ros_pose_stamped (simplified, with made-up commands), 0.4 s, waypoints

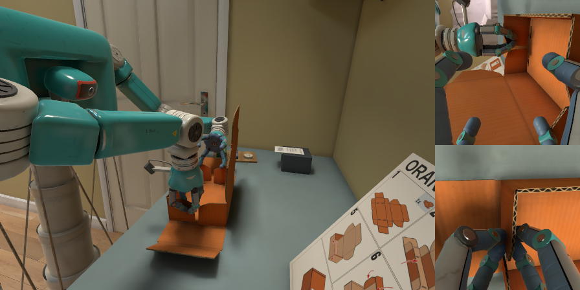R 454 -63 54, -1 18 -98, 69 71 12, 7, tips 0 -10 121, 10 0 124, 0 10 124, -11 0 123. L 466 148 114, 1 -97 -24, -71 16 -69, 92, tips 0 52 123, 53 0 124, 0 -53 123, -52 0 123. Base. Camera 605 -529 373, -16 94 -30, 98 18 2
right_pose: {position: {x: 0.4540, y: -0.0635, z: 0.0536}, orientation: {x: -0.369, y: -0.925, z: -0.081, w: 0.037}}
right_gripper: {position: 0.0068}
right_thumb: {thumb_x: 0.0000, thumb_y: -0.0097, thumb_z: 0.1211}
right_index: {index_x: 0.0103, index_y: 0.0000, index_z: 0.1238}
right_middle: {middle_x: 0.0000, middle_y: 0.0105, middle_z: 0.1237}
right_ring: {ring_x: -0.0113, ring_y: 0.0000, ring_z: 0.1228}
left_pose: {position: {x: 0.4657, y: 0.1477, z: 0.1139}, orientation: {x: 0.307, y: -0.724, z: 0.572, w: 0.233}}
left_gripper: {position: 0.0918}
left_thumb: {thumb_x: 0.0000, thumb_y: 0.0523, thumb_z: 0.1232}
left_index: {index_x: 0.0529, index_y: 0.0000, index_z: 0.1235}
left_middle: {middle_x: 0.0000, middle_y: -0.0530, middle_z: 0.1232}
left_ring: {ring_x: -0.0519, ring_y: 0.0000, ring_z: 0.1235}
base: {forward: 0.0000, left: 0.0000, turn_left: 0.000}

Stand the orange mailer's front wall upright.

right_pose: {position: {x: 0.4549, y: -0.0636, z: 0.0857}, orientation: {x: -0.369, y: -0.925, z: -0.081, w: 0.037}}
right_gripper: {position: 0.0279}
right_thumb: {thumb_x: 0.0000, thumb_y: -0.0200, thumb_z: 0.1227}
right_index: {index_x: 0.0209, index_y: 0.0000, index_z: 0.1228}
right_middle: {middle_x: 0.0000, middle_y: 0.0201, middle_z: 0.1228}
right_ring: {ring_x: -0.0201, ring_y: 0.0000, ring_z: 0.1228}
left_pose: {position: {x: 0.4675, y: 0.1487, z: 0.1074}, orientation: {x: 0.312, y: -0.722, z: 0.570, w: 0.238}}
left_gripper: {position: 0.0925}
left_thumb: {thumb_x: 0.0000, thumb_y: 0.0525, thumb_z: 0.1232}
left_index: {index_x: 0.0532, index_y: 0.0000, index_z: 0.1235}
left_middle: {middle_x: 0.0000, middle_y: -0.0532, middle_z: 0.1235}
left_ring: {ring_x: -0.0740, ring_y: 0.0000, ring_z: 0.1185}
